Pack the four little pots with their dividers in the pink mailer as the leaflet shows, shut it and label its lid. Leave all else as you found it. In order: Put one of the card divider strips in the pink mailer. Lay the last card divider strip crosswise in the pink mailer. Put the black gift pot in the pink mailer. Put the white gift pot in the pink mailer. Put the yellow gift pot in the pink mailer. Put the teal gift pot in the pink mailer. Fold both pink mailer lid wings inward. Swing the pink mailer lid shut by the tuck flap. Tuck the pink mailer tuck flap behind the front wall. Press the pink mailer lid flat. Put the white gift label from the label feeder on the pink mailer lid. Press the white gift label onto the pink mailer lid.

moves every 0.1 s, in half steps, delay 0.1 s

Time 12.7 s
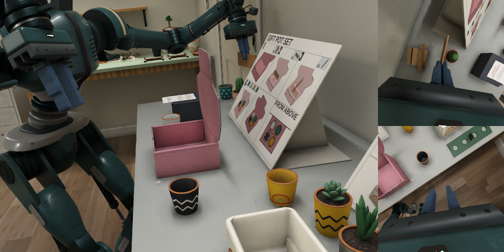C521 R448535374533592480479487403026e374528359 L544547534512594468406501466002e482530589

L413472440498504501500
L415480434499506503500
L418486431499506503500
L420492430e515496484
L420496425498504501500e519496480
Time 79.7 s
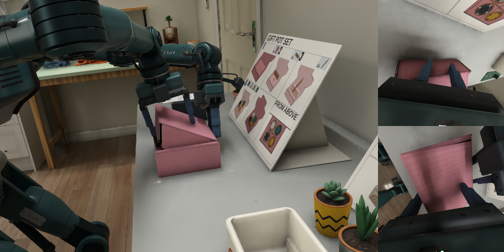C521 R483571431514599502598486514091e461502357 L509581435500591459513459410040e445527497

R493512499499500516500
hold
hold
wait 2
R500500500500500500500
hold
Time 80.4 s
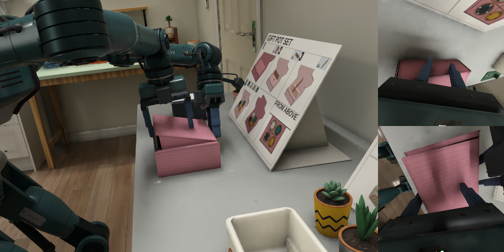C521 R482572431508600501599492514090e461503358 L509581435500591459513459410040e445527497

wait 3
R497504499
R497506499499500503500
hold
hold
R490508498499500512508
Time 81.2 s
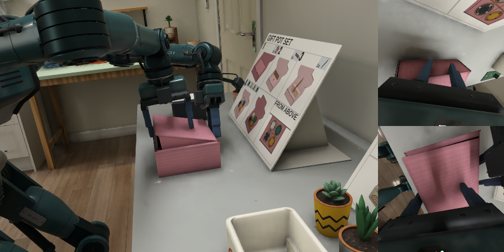C521 R482572431508600501599492514090e461503358 L509581435500591459513459410040e445527497

R483512497499500521500
R486516498497500521500
R496516500497500517500
R497516499498500514500
R497514499499500512500
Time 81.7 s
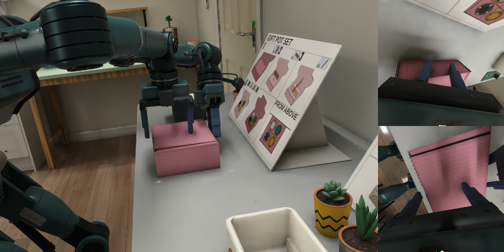C521 R480574431494600499599506514098e462507360 L509581435500591459513459410040e445527497

R497514499
R497516499
hold
hold
R499492498501504506500 L512476501
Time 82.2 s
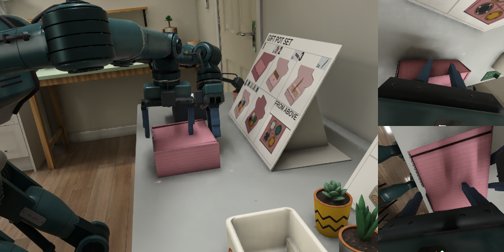C521 R480574431492600499599508514098e462507360 L509581435500591459513459410040e445527497

R499472498500510504460 L519450507498500501496
R502464495504522500460 L510436526490498498500
R503468492506530495460 L497436548481496493496
R506476490506534495460 L484448568474494492500
R507478488506536495465 L471460578472494493500
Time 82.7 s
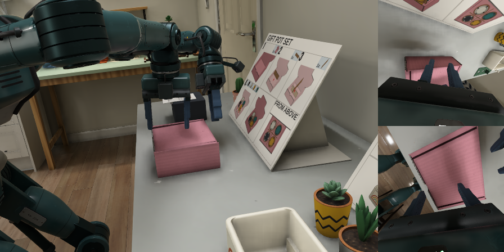C521 R481567429494600504600506496071e460503355 L511567443503587450513450414033e442523511

R509480482507536492500 L463468584472494493500
R510482480507536492500 L458472584472496493500
R509484478506536495500 L456478583470496492500
R511484477506534495500 L456482583470494492497
R513484476507534492500e484484468 L454486584472494493500
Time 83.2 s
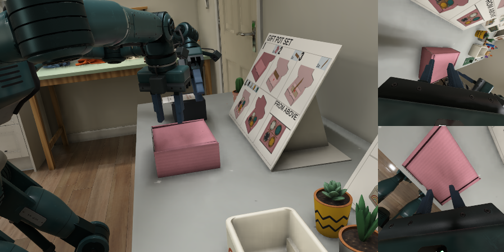C521 R484562424503599511593501462040e457501346 L500559466513569429513428432033e423531540

R510484475507536492500 L452486585472496493500
R509486473505536493500 L454486584470496492500
R511488472505534493500 L454484584470494492500
R513488472507534492500 L454484584472494491500
R512488470507536492500 L454482584472496491500
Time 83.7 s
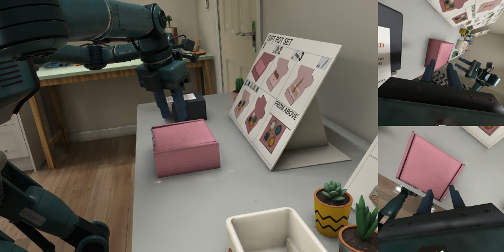C521 R487558417515598515575498434040e452498337 L487555490522546414510411455030e399535555

R512490470505536493500 L455482586470496492500
R511492468506534495500 L456484588470494492500
R510492466508534494500 L456484588470494492500
R512490465507534492500 L457484587470496492500
R510492471504530494500 L459490586470496492500
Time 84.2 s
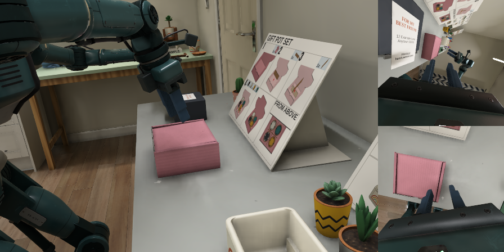C521 R490555408527595514548500412040e447498329 L474550514530518406505402482030e382535560

R508494476503524496500 L462500578472496491500
R505496487503514496500 L474514552481496493500
L489524523490498498500
L496520506
R500502500 L498512501
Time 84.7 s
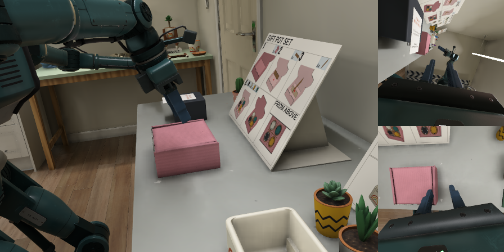C521 R492554404533594512534500406040e446498327 L467553529534500406500400500030e378537560

L500504500
hold
R500500500
hold
L502506499
L502526495
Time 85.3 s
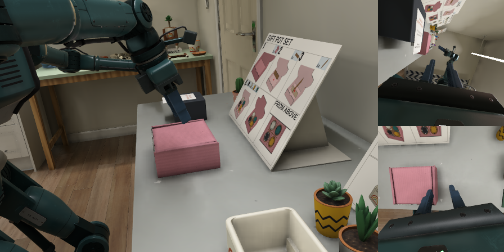C521 R492554404532594512535500406040e446498327 L467554529534500406500400500030e378537560

L502550490
L504562485
L504564485
L505558482
L508546476
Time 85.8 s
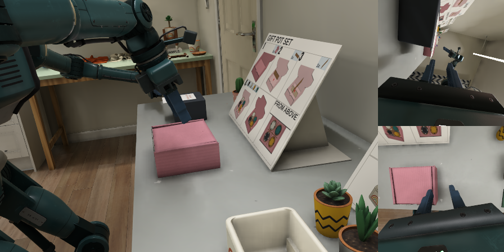C521 R492554404532594512535500406040e446498327 L468569525533499406500400501030e381545557

L512528470
L512512465
L511504464
L512502465
L507502479
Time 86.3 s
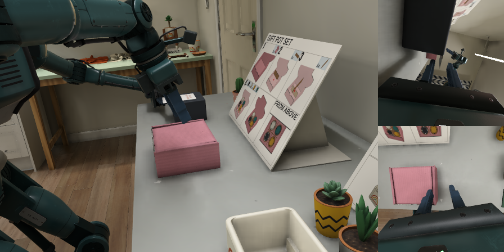C521 R492554404532594512535500406040e446498327 L471573515533500406500400500030e383548555

hold
hold
L500500500500500500470
L500500500
hold
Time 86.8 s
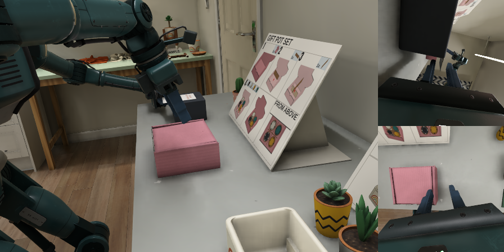C521 R492554404532594512535500406040e446498327 L472573515533500406500400500018e383548555

hold
hold
hold
hold
hold
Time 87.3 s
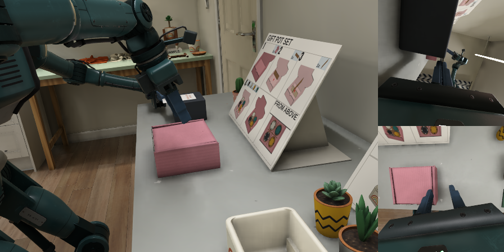C521 R492554404532594512535500406040e446498327 L472573515533500406500400500000e383548555

R503494505496488500460 L501478493
R505488511492478497500e503486512 L500456478e489474514
R506486513491472495500 L500454445
R506484513491466495500 L503460419499500503500
R505484515491464495500 L506464406
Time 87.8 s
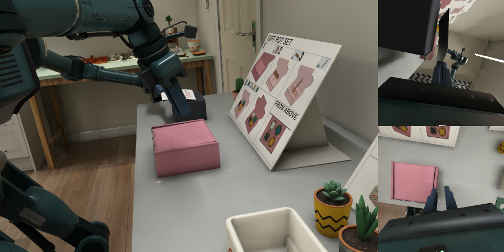C521 R493551406532594513554493416010e447495329 L472564503533500406501400501000e381544557

R507484514490466494500 L506464406499500503500
R506486513490468494500 L505468404500500504500
R504486513490466494500 L506472402500498504500
R505486515491466495500 L506476402500498504500
R505486515491466495500 L506480402500500504500
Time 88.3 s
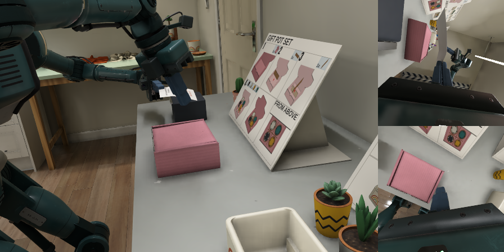C521 R494547410532594515577483439000e448494332 L474556477534501406504400501000e385546555

R505490515490466494500 L507486399498500505500
R505492515490468494500 L506490397498498505500
R505494515488468494500e504488513 L506496397501498506500
R505494515489466496500 L505502400499500507500
R506494517491466495500 L505512404499500507500
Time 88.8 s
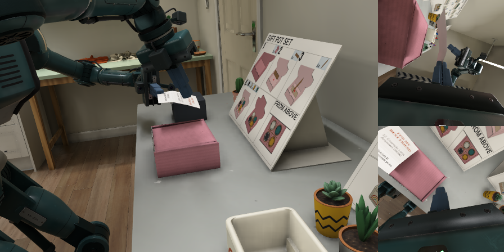C521 R496545415532594516591475469000e450492336 L475553448534501406510400502000e398551548

R506496517491466495500 L505524413501498506500
R504498518490466494500 L504530443500498504500
R504500518490466494500 L503532474
R505500515490466494500 L500524491501500502500
R505502515491466495500 L500512496
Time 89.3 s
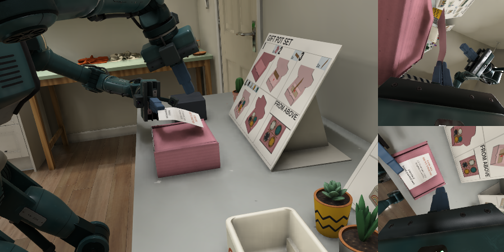C521 R497544419531593518595468503000e452493339 L476560435535502406513401503000e405555541

R504504513491468495500
R504506513490468494500
R502508513490466494500
R503510510491466495500
R503514507491466495500
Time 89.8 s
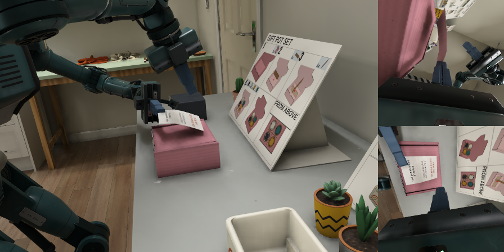C521 R498546423529594519587466535000e454494342 L476560435535503406513401502000e405555541

R500516504491470495500
R499520503494480496500
R500522500496490497500
R500518500497496499500
R500510500
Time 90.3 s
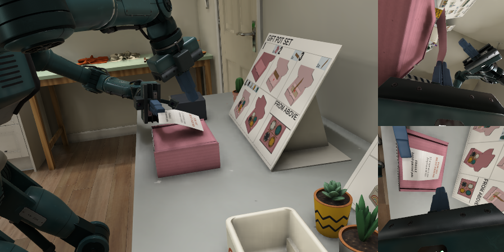C521 R498551424529594519579466551000e455496343 L476560435535503406513401502000e405555541

hold
hold
hold
R502518514e506500513 L501512502
R506536531500498500500e513508527 L502524504
R507544537e516516534 L504528505
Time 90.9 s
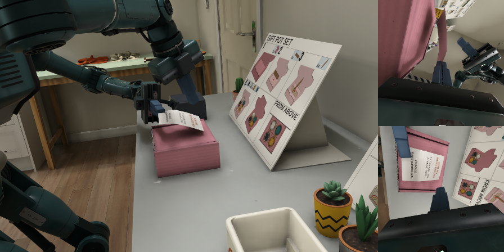C521 R499555426528594519579466552000e456497346 L476562435535503406513401502000e405557541

R506544535e516518532 L504526505500498500500
R504544531 L504524503
R504546527 L504526503
R502548519
R501544511 L501504502
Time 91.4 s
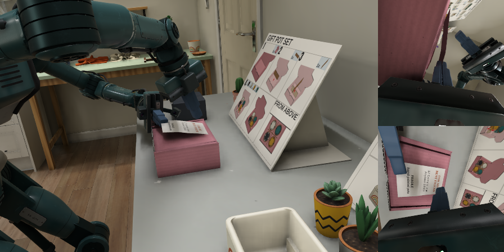C521 R500569435528594519578466552000e460503354 L477569436535503407513401502000e403561538

R500534504
R500528500
R500522500
R500520500
hold
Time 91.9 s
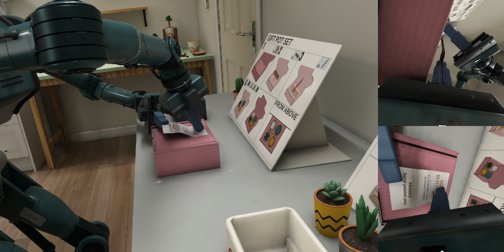C521 R500574435529594519578465552000e460506355 L477569436536503407513401502000e403561538

R500518500
hold
hold
L499500498500500500515
hold
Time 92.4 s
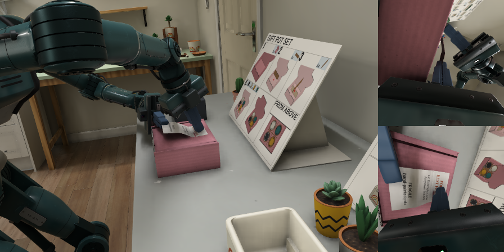C521 R500574435529594519578465552000e460506355 L477569436536503407513401502004e403561538

hold
hold
hold
hold
L493500523
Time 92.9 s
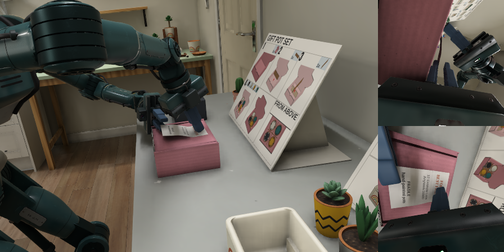C521 R500574435529594519578465552000e460506355 L477569436536503407513401502015e403561539

L485498547
L479498557
R498514501 L474496552498500501525
R496494500 L456486548
R488474499 L438476543
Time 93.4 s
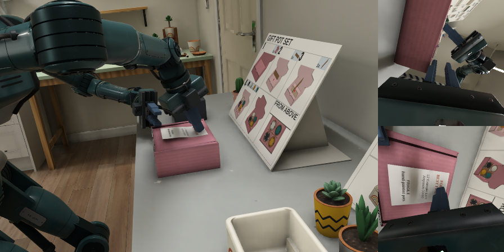C521 R500574435529594519578466552000e460506355 L469567450536503407514401503030e391557547

R470468497 L422468540
R454482491 L415466536
R459508493 L426470531
R474528497 L442476523499502498500
R490534498 L465486515
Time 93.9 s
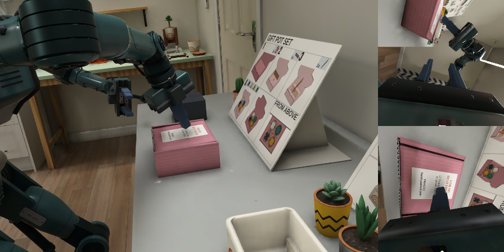C521 R491573434529594519578466552000e459504351 L449559459536503407514401502040e372545557

R497526499e502506504 L484494508
R500514500
R500510500
R497494499
R493476499
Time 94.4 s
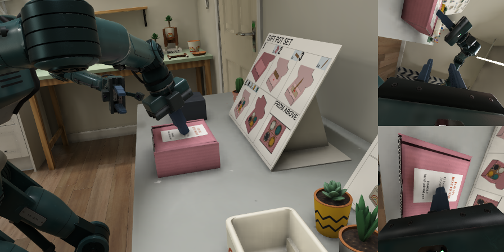C521 R490574434529594519578466552000e459504351 L447558460536502407513401503040e370544558

R481468498
R466478494
R462496494
R464512495
R479522497
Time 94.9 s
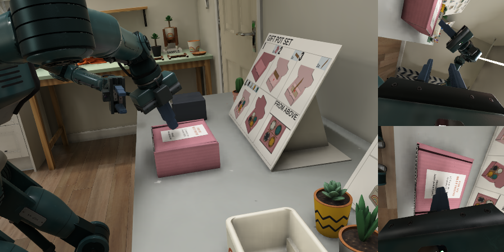C521 R482571432529594519578465552000e458502349 L447558460536502407513401503040e370544558

R491526500
R498526501
R500522500
hold
hold
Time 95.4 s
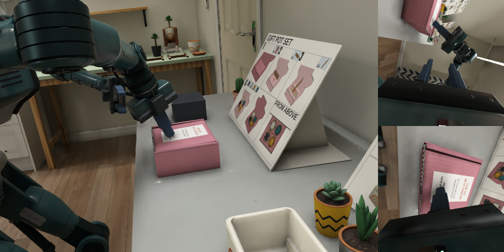C521 R481575432529594519578465552000e459504349 L447558460536502407513401503040e370544558

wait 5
L503500501
hold
hold
hold
R499486498
R498458492501498502540
R497438475500498500540e483464468
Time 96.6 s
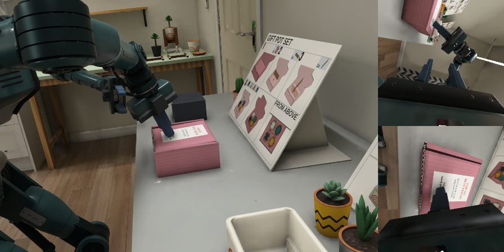C521 R481573432528594519578466552000e458503347 L448559460536502407513401503040e370544558

R492438455500500500540e474464455
R486442434500500500540e462472434
R482444416500500500540
R481446409500500500540
R482448411500500500540
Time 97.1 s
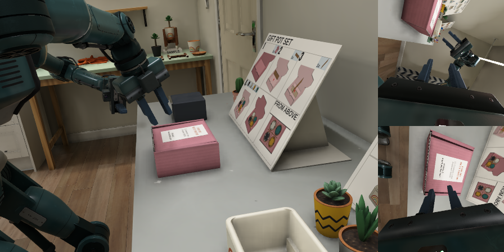C521 R478556415529594520578465552041e446496328 L447558460536502407513401503040e370544558

R483456424498500501535
R488466442
R493478463
R496490482
hold
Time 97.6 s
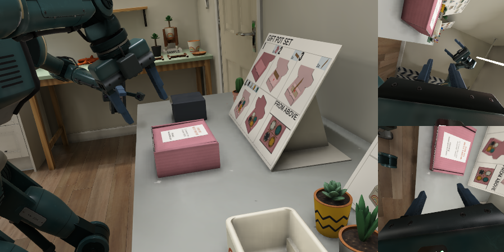C521 R474546399528594519578466553080e435497316 L447558460536502407513401503040e370544558

hold
hold
hold
hold
hold
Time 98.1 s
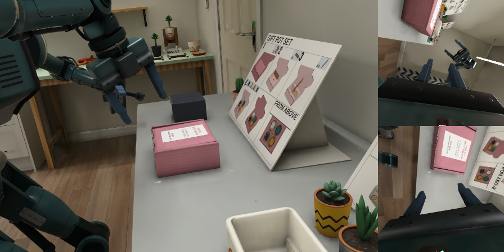C521 R474546399528594519578466553080e435497316 L448558460536502407513401503040e370544558

hold
hold
hold
hold
hold
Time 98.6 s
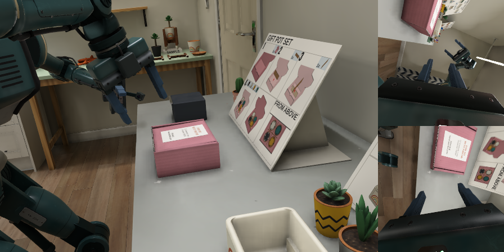C521 R474546399528594519578466553080e435497316 L448558460536502407513401503040e370544558

done
